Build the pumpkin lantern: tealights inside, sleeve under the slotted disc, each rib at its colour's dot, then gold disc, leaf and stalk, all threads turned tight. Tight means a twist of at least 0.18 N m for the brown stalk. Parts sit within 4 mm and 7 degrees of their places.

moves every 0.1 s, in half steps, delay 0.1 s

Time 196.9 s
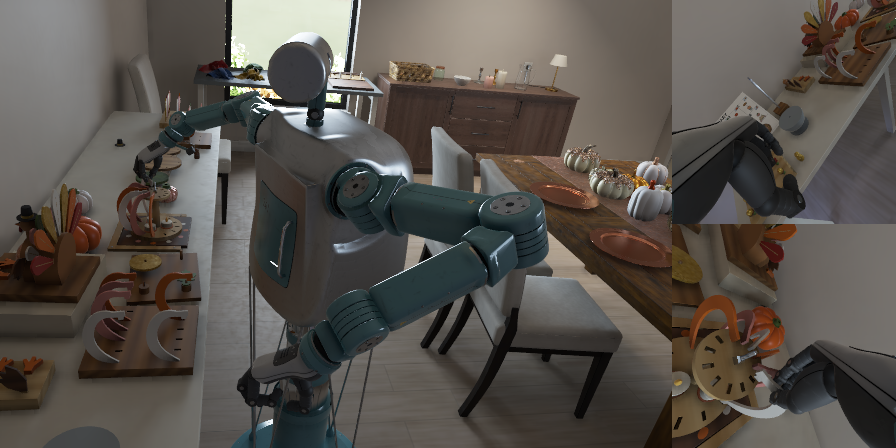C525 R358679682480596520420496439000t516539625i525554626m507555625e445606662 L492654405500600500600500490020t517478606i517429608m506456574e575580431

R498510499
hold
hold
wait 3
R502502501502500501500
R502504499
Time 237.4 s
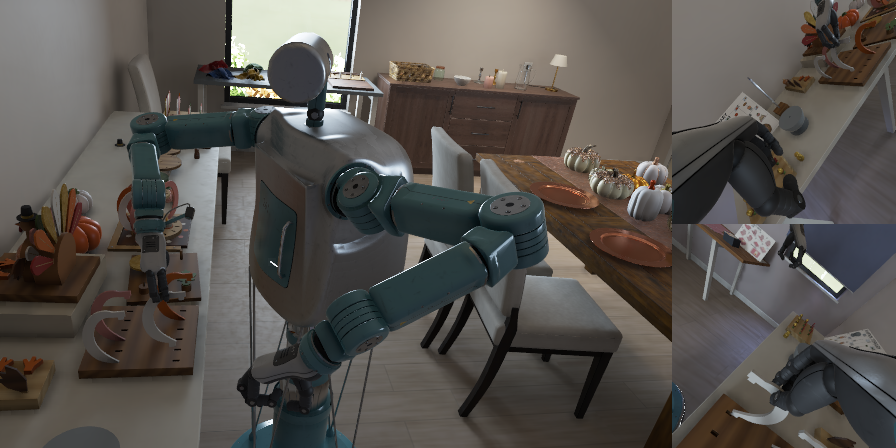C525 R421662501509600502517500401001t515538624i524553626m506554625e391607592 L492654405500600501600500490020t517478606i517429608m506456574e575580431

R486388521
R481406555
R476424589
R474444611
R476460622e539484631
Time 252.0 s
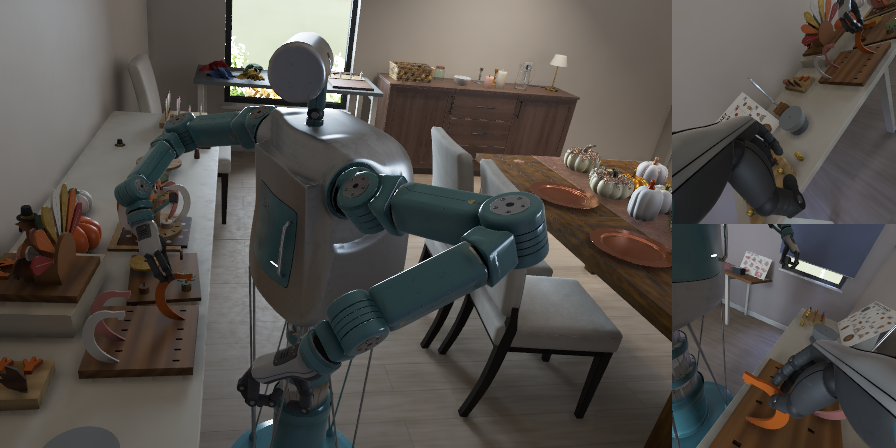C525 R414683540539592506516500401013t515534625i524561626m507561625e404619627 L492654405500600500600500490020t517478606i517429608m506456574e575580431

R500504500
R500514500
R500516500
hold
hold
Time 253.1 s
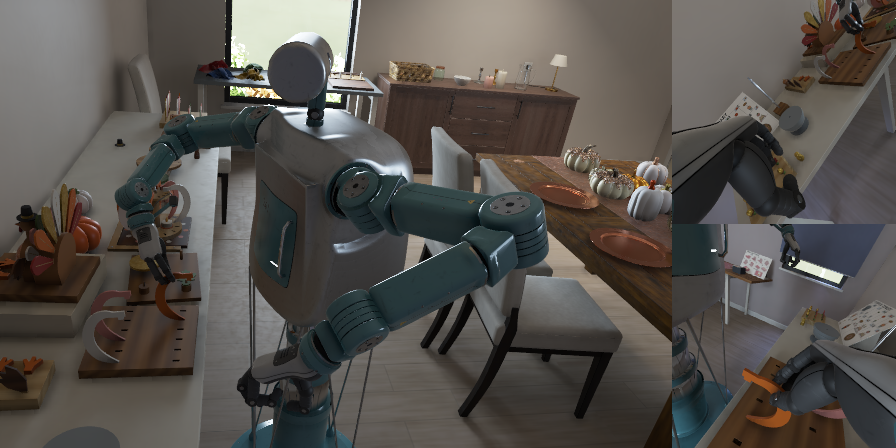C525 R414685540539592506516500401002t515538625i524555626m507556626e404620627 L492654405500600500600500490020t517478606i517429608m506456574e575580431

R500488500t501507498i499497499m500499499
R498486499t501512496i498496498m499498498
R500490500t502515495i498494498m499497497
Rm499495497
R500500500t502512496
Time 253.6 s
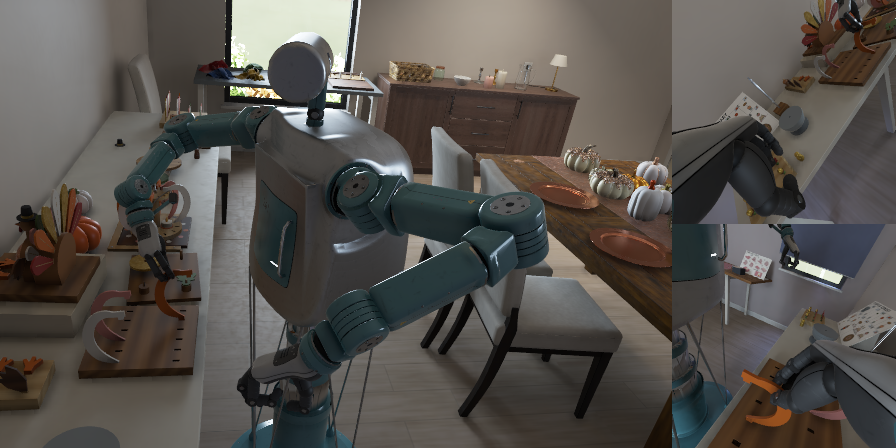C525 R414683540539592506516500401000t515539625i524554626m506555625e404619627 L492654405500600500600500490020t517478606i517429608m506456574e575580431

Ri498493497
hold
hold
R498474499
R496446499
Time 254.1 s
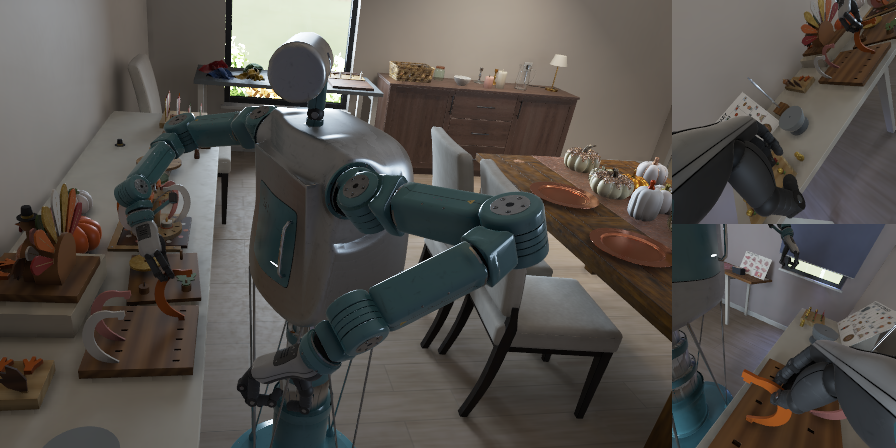C525 R414682540539592506516500401000t514539625i524554626m506555625e404619628 L492654405500600500600500490020t517478606i517429608m506456574e575580431

R491414502
R489394511
R484394543
R482410576
R480432604
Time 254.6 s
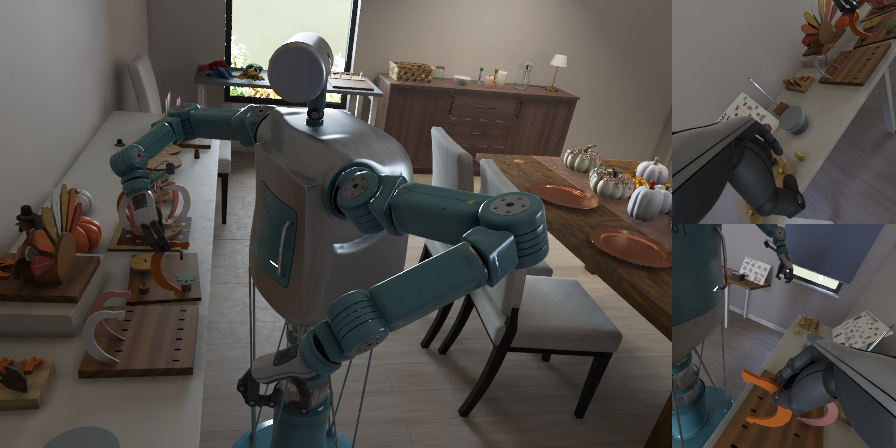C525 R411659546538592506516500401000t514539625i524554626m506555625e408608637 L492654405500600501600500490020t517478606i517429608m506456574e575580431

R481450619
R480468627
R480478629
R479486631
R479492633501502498500e571472546
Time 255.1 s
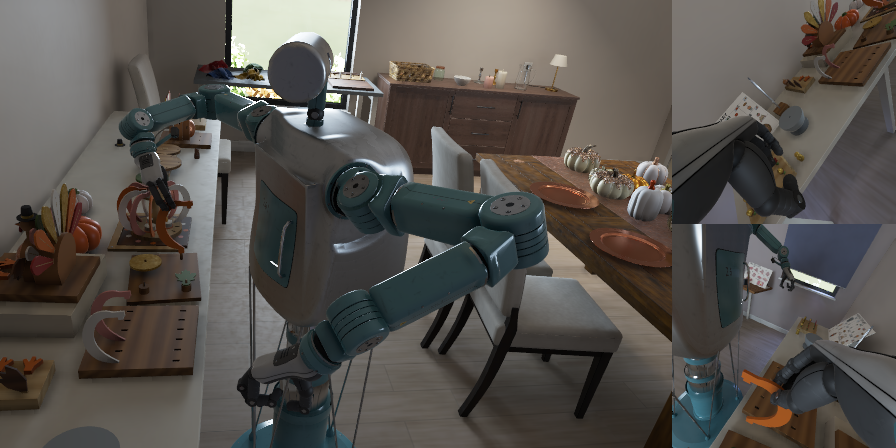C525 R407648577538592506516500401000t514539625i524554626m506555625e427597655 L492654405500600501600500490020t517478606i517429608m506456574e575580431

R479498631501522498500
R481502623500544500500
R486506606501564502500
R491506587501576502500
R492506577501580502500
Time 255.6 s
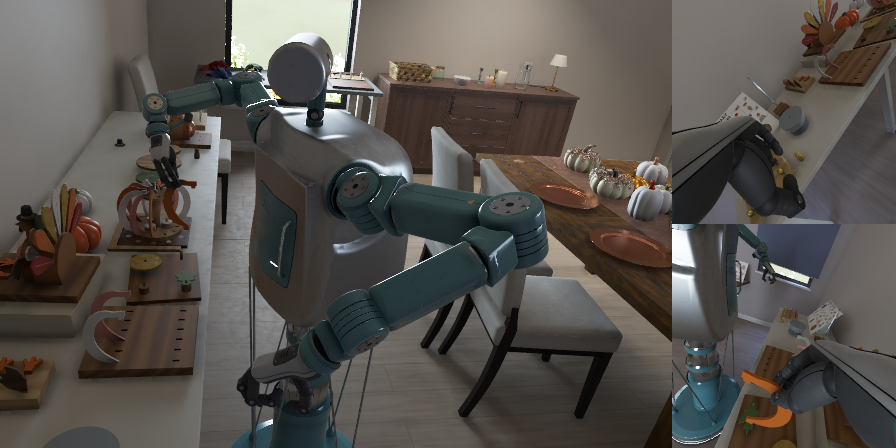C525 R403648609537592489473499404000t514539625i524554626m506555625e452588664 L492654406500600500600500490020t517478606i517429608m506456574e575580431

R493506573501580502500e603478509
R493508573501580502500
R493510571501582502500
R493510571501582502500
R494512569501580502500
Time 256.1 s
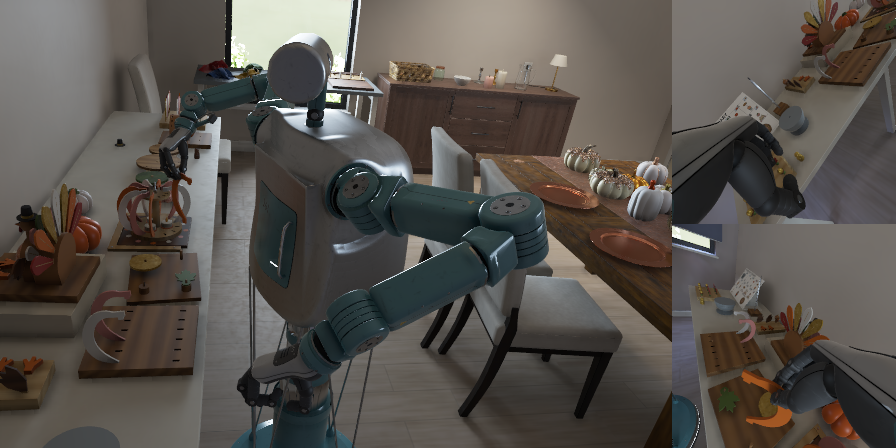C525 R400650626521593470420499441000t514539625i524554626m506555625e477582663 L492654406500600500600500490020t517478606i517429608m506456574e575580431

R494514569502580501500
R492514568504580501500
R493516566504580501500
R493518564504582501500
R493520564504582501500
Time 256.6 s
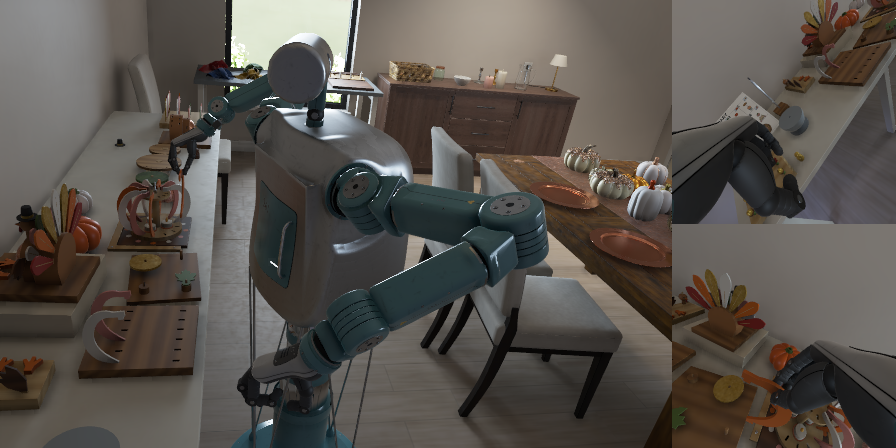C525 R398655645493594466401499517000t514539625i524554626m506555625e482567657 L492654406500600500600500490020t517478606i517429608m506456574e575580431

R490522561504580501500
R488524559504580501500e364424457
R489526555504578501500e348446451
R492526544504564501500e369474457
R494522529502546499500e402494465
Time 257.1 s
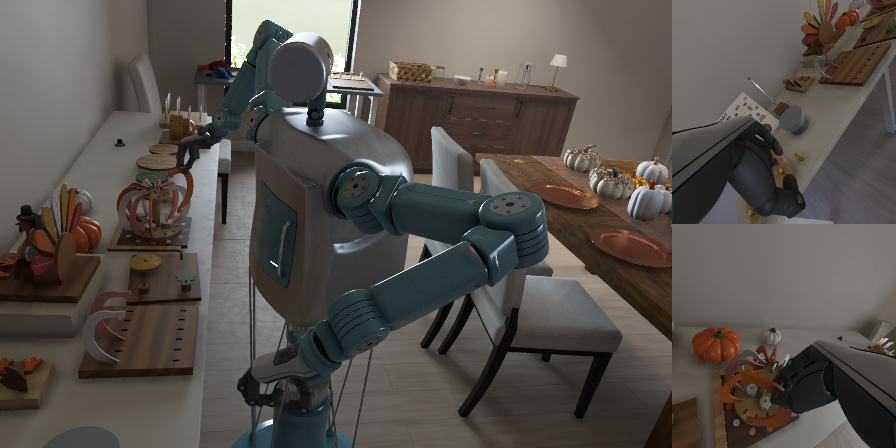C525 R395660659475594479430498572000t514539625i524554626m506555625e451551647 L492654405500600500600500490020t517478606i517429608m506456574e575580431

R496518524502536499500e412498464
R496516524502534501500e392502446
R494518523500534500500e373512427
R492522521500532500500t501512496i499494498m500494497e366530414
R492528521501532498500e370550407
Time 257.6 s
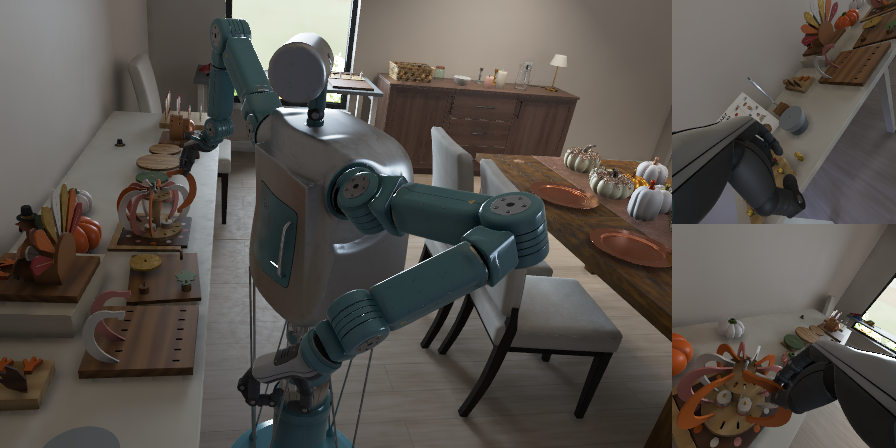C525 R394664666470595489458497591000t514539625i524554626m506555625e423553632 L492654405500600500600500490020t517478606i517429608m506456574e575580431

R494530521501530498500e381566402
R494530521502530499500e395580397
R493536517502528499500e415594409
R493546512500520500500e434598429
R494548509500512500500e454590446
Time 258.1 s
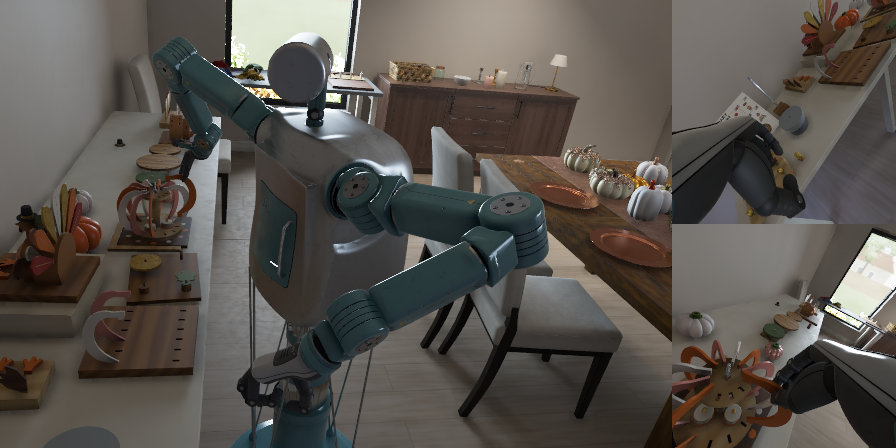C525 R391674671469595498483497598000t514539625i524554626m506555625e398574610 L492654405500600500600500490020t517478606i517429608m506456574e575580431

R499534504e475558469
R500516500e490528485
hold
hold
hold
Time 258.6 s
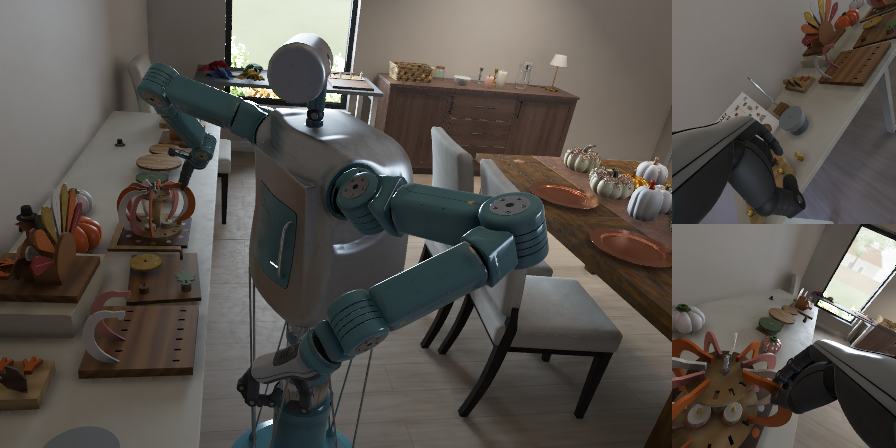C525 R391679672469595499485496599000t514539625i524554626m506555625e394582605 L492654406500600500600500490020t517478606i517429608m506456574e575580431

hold
hold
R508480502e507474506
R514460504e515452512
R517446505e516446502
R517440505500498500500e516448494
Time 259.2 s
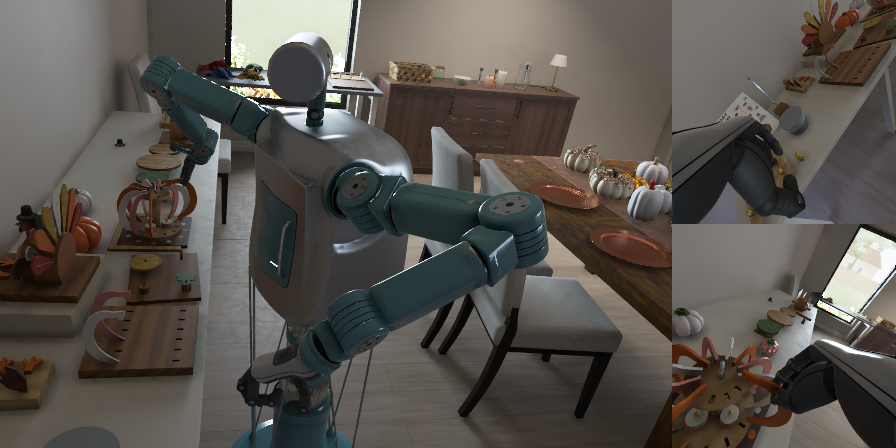C525 R394672672469595499485496599000t514539625i524554626m506555625e397575607 L492654406500600500600500490020t517478606i517429608m506456574e575580431

R520430511500490500500e522446504
R525424523500484500500e532440521
R532418535500476500500e539438533
R535414540500468500500e543446541
R536410543500464500500e543454541
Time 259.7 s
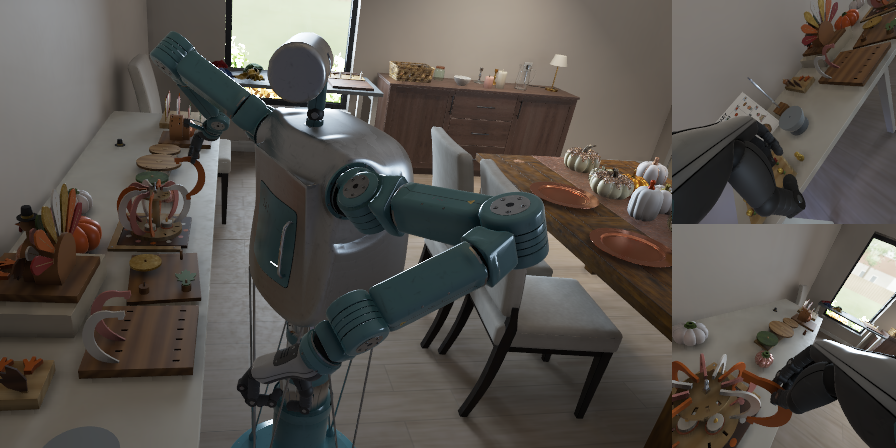C525 R400652679470595494468496595000t514539625i524554626m506555625e405560612 L492654406500600501600500490020t517478606i517429608m506456574e575580431

R534410544500464500500e542462538
R536412545500466500500e538472537
R534414542500466500500e533480538
R530428535500472500500
R522448525498478499500
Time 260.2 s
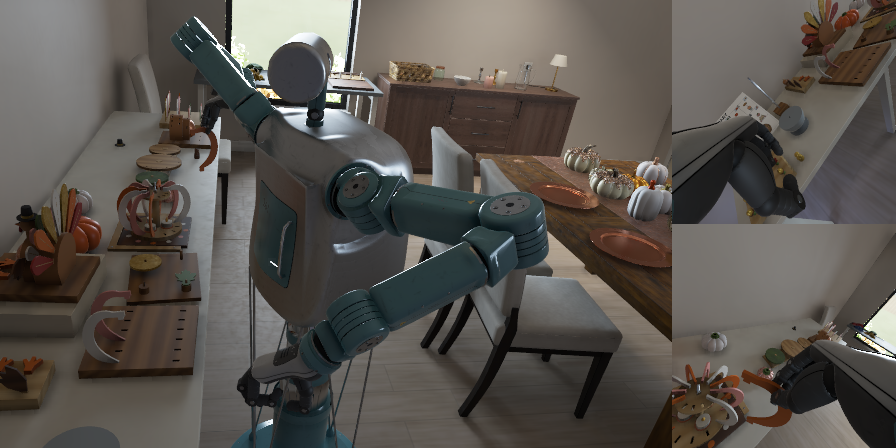C525 R409630689473595485442496581000t514539625i524554626m506555625e414553621 L492654406500600500600500490020t517478606i517429608m506456574e575580431

R511472513
R503490505500496500500
hold
hold
hold
hold
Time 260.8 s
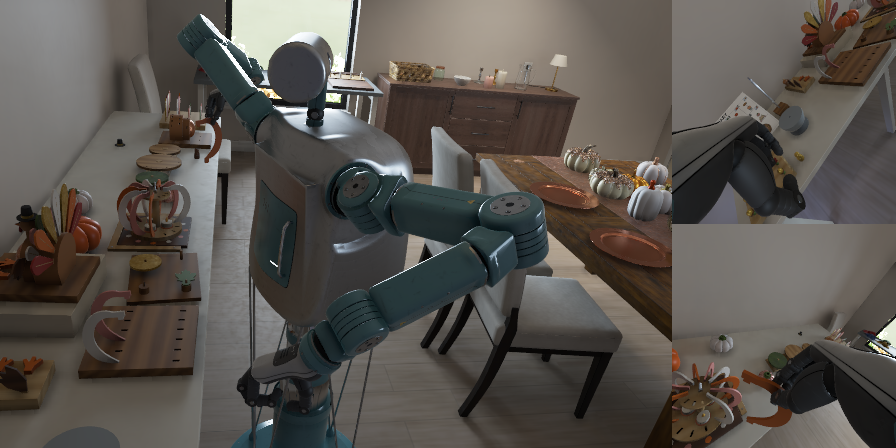C525 R411626691474595483437497578000t514539625i524554626m506555625e416552623 L492654406500600500600500490020t517478606i517429608m506456574e575580431

R499502502
R501508504500502500500
R502514509500504500500e512494509
R501518513500504500500e521488514
R500520516500504500500e526488519
R501526519500506500500e527490522
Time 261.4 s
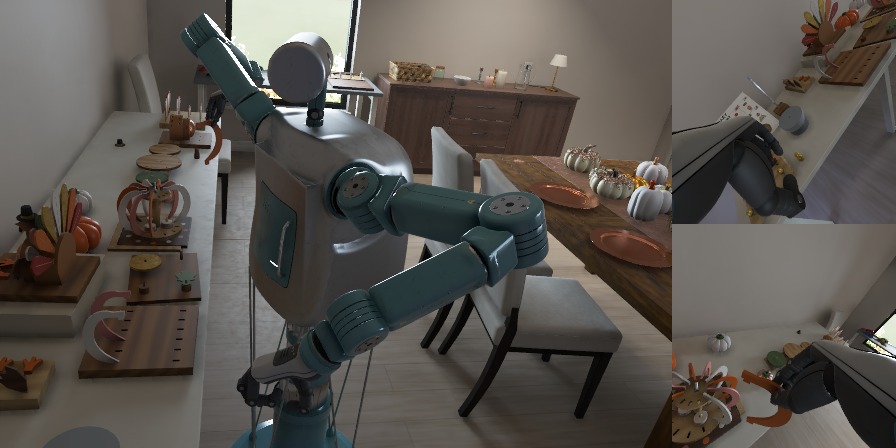C525 R411629693473595483439497579000t514539625i524554626m506555625e420551626 L492654405500600501600500490020t517478606i517429608m506456574e575580431

R499532520500506500500e532490527
R496536522501508498500e537490531
R494536523501508498500e543492534
R491538525500508500500e548496538
R487540524500508500500t502512496e553500543
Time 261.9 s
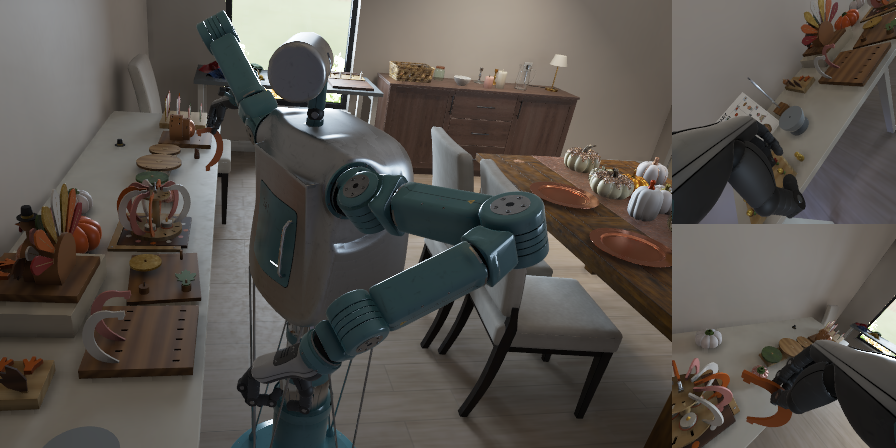C525 R410638698473595485444497583000t514539625i524554626m506555625e430549635 L492654405500600501600500490020t517478606i517429608m506456574e575580431

R485542525500508500500e555504544
R481540526500508500500e556510544
R475538524500510500500e556516544
R470534525500510500500e556520544
R469528525500512500500e556526544
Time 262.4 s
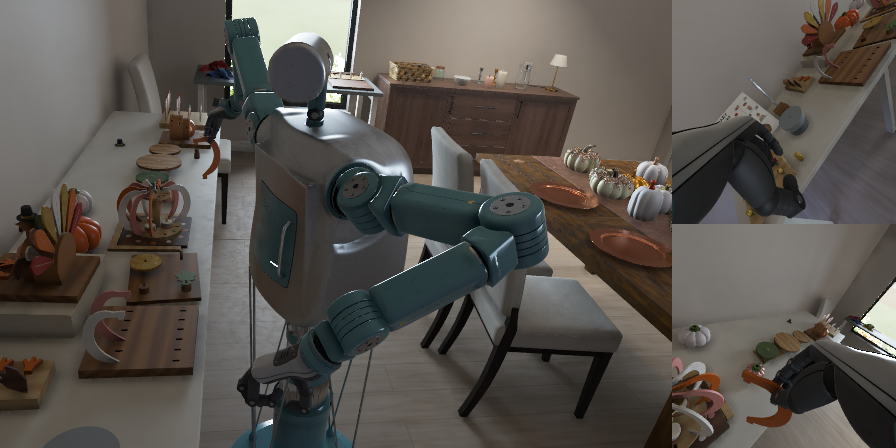C525 R405648705472595486451498587000t515539625i524554626m506555625e445552646 L492654406500600501600500490020t517478606i517429608m506456574e575580431

R469524525500512500500e557532542
R470518521500512500500e556536540
R473512517500510500500e553538535
R477508515500508500500e540534527
R474506518500510500500e498524514
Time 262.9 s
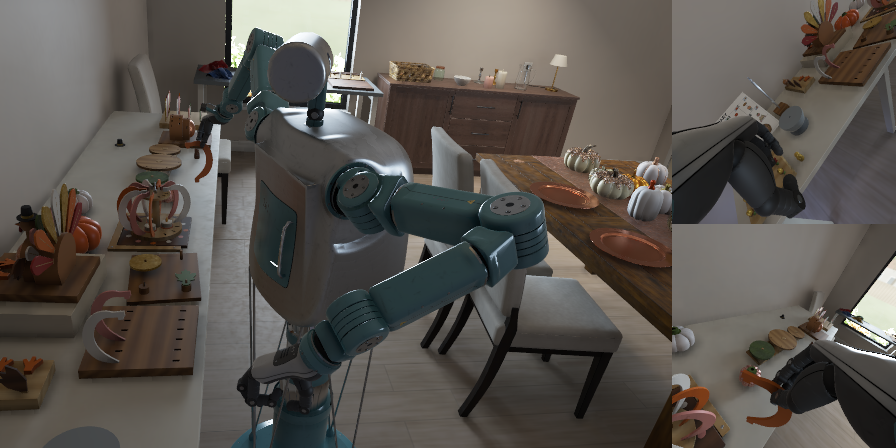C525 R397654710470595488459498591000t515539625i524554626m506555625e458561655 L492654405500600501600500490020t517478606i517429608m506456574e575580431

R467504524500516500500e464514503
R465504524500518500500e476520506
R468500520500516500500e508532517
R471496521500518500500e525542523
R473492522500520500500e523546523
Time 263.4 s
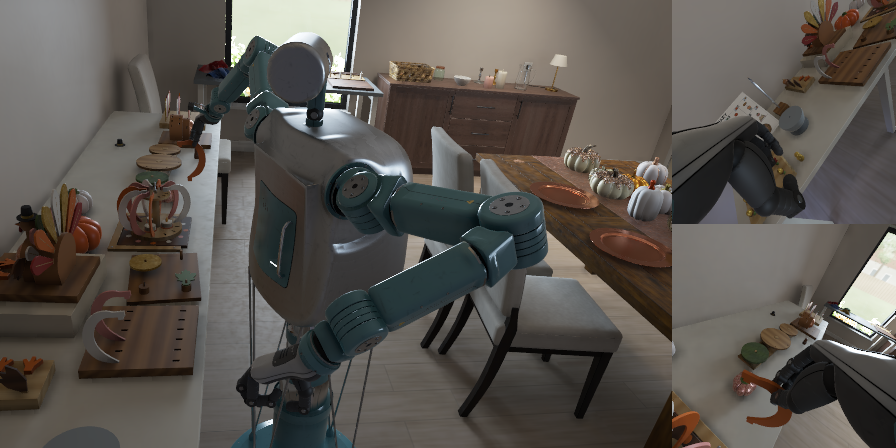C525 R389654716469595493474499597000t515539625i524554626m506555625e457568659 L492654406500600501600500490020t517478606i517429608m506456574e575580431

R476490520500522500500e518544519
R477488517500522500500e512544518
R483486516500522500500e508542515
R488488515500520500500e503538511
R491488512502520501500e500532508
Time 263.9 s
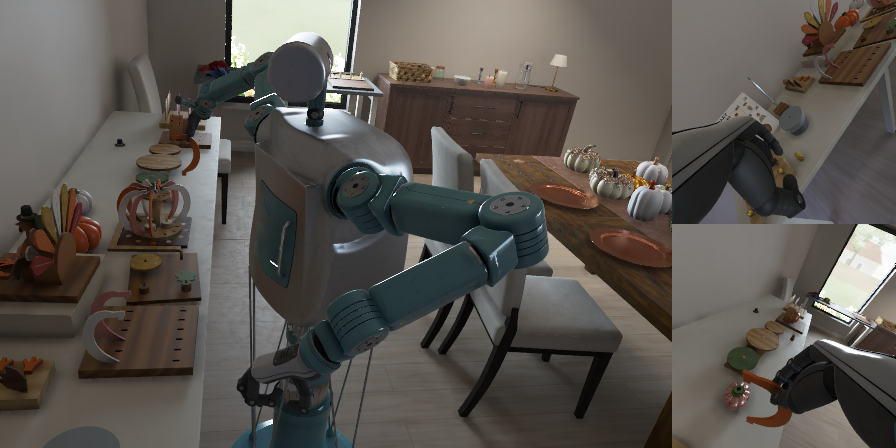C525 R384652721468595498491499600000t515539625i524554626m506555625e460580663 L492654405500600500600500490020t517478606i517429608m506456574e575580431

R492488508502518501500e500528506
R494490507500516500500e499524504
R497494505500512500500e497518503
R499496504500508500500
R501496502500506500500
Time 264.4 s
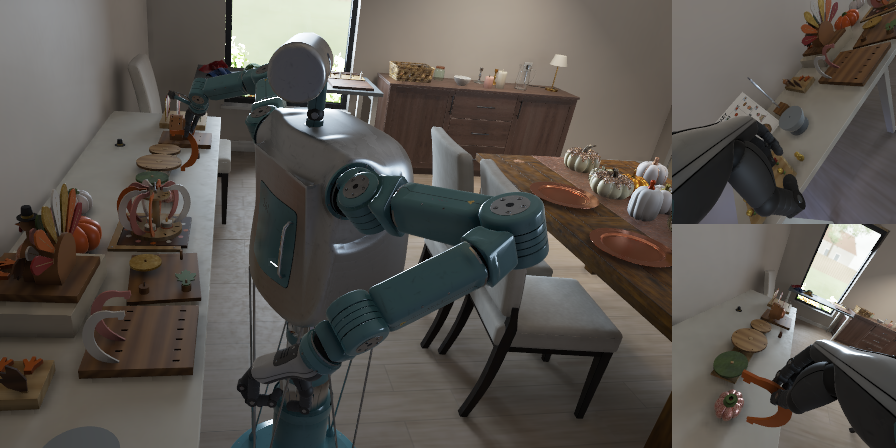C525 R382649723468595503505499600000t515539625i524554626m506555625e459585664 L492654406500600500600500490020t517478606i517429608m506456574e575580431

Re502506501
hold
hold
hold
hold
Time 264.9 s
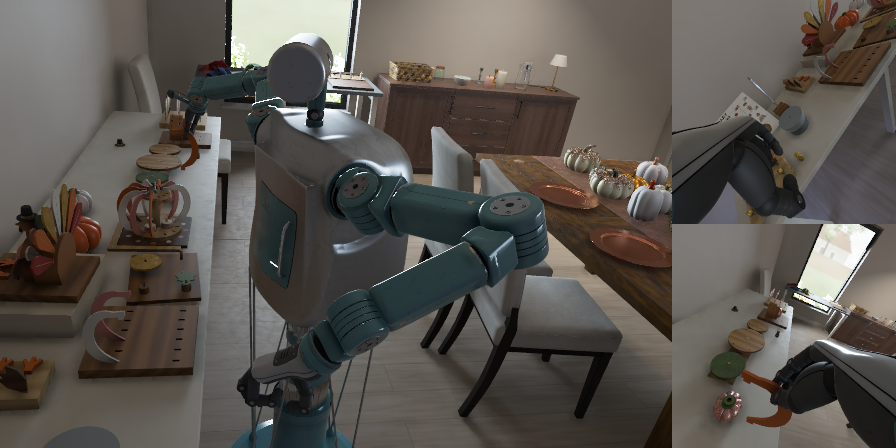C525 R383649723468595503507499600000t515539625i524554626m506555625e460586664 L492654406500600500600500490020t517478606i517429608m506456574e575580431

R504480485
R511458466500498500500
R525446436500494500500
R535448408500492500500
R538460388498490499500
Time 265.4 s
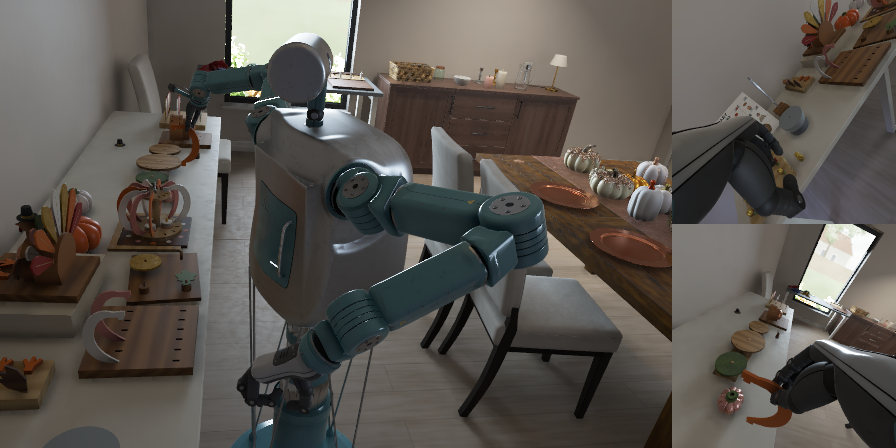C525 R387639711468595503504499600000t515539625i524554626m506555625e470579663 L492654406500600500600500490020t517478606i517429608m506456574e575580431

R538474382498488499500
R538492380498488499500
R536512381498488499500
R525546391498488499500e523508500
R514578409498488499500
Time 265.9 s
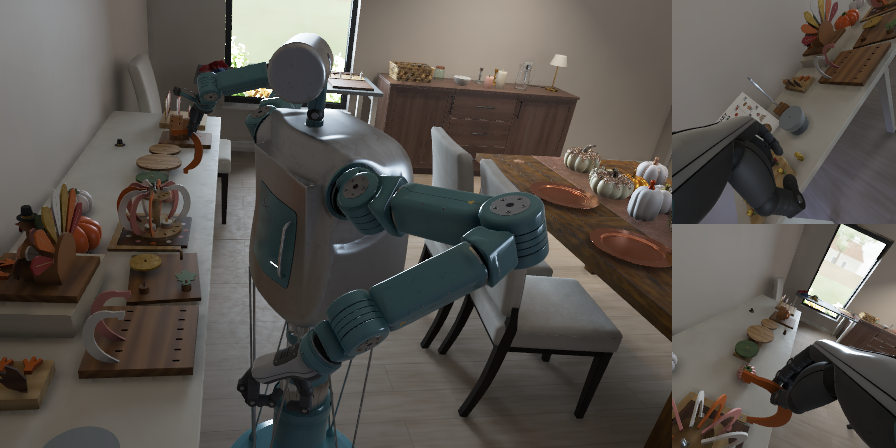C525 R396640681468595500494498600000t515539625i524554626m506555625e483574660 L492654405500600500600500490020t517478606i517429608m506456574e575580431

R500604440
R487620470498496499500
R481624487
R481618493
R485594496
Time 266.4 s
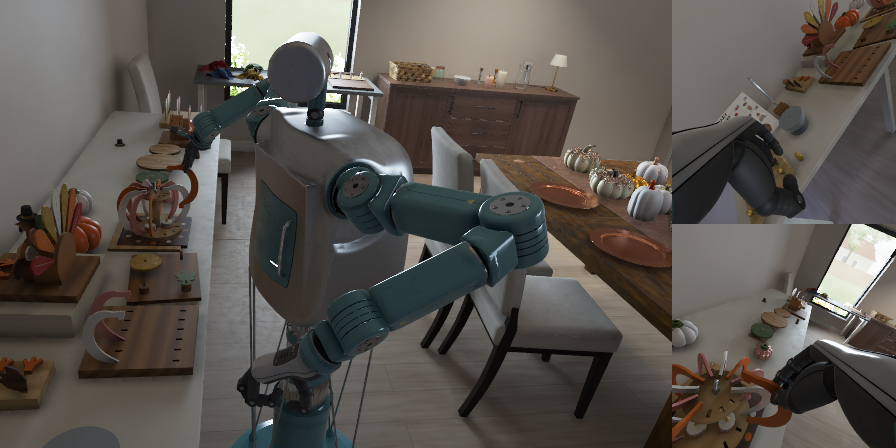C525 R392672672468595497490499599000t515539625i524554626m506555625e470585665 L492654406500600501600500490020t517478606i517429608m506456574e575580431

R490566499
R496538501
R498518499
Rt503512496
hold
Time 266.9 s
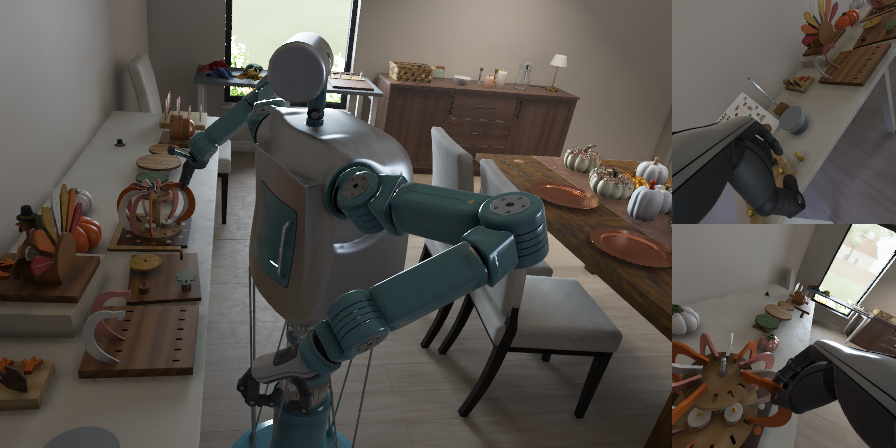C525 R391679672468595497490499600000t515539625i524554626m506555625e464589665 L492654405500600500600500490020t517478606i517429608m506456574e575580431

hold
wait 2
R495502497502500501500
R490504491506500502500
R492504492
R499506498
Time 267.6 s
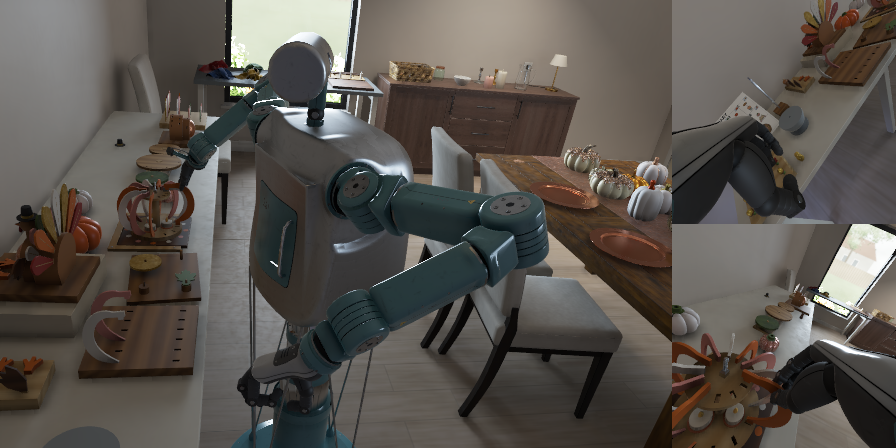C525 R390680671467594500490497599000t515539625i524554626m506555625e461590665 L492654405500600500600500490020t517478606i517429608m506456574e575580431

R502510501
R500512500
hold
hold
hold
